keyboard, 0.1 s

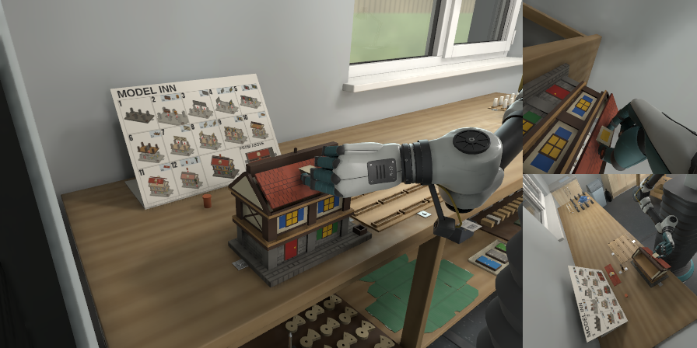R 88 236 536, -59 23 78, -80 -2 -60, 13, tips 15 27 124, 15 66 126, 7 44 67, -10 42 60, -22 40 54. Base. Camera 400, -1 40 92, 100 2 0

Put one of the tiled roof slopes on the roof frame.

> f2 w1 x13
